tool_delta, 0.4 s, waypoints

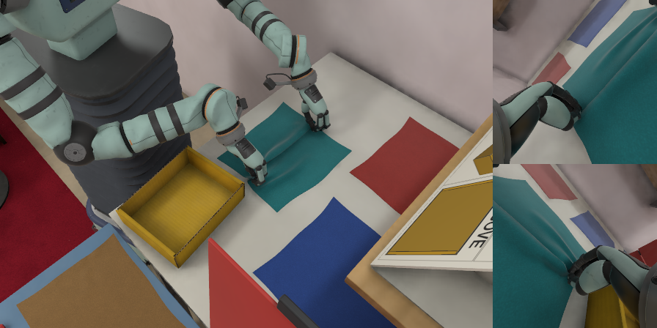R 7 770 518, 1 100 -1, 70 -2 -71, 0, tips 14 39 99, 17 50 103, 3 53 103. L 161 770 670, 1 100 -2, -70 2 72, 0, tips 14 -42 97, 17 -49 102, 4 -51 102. Base. Camera 780, -1 81 58, 100 1 0

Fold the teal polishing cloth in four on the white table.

R500500500500500500511t499488505i500504502m500503502 L500500500500500500533t498528508i501489503m500491503
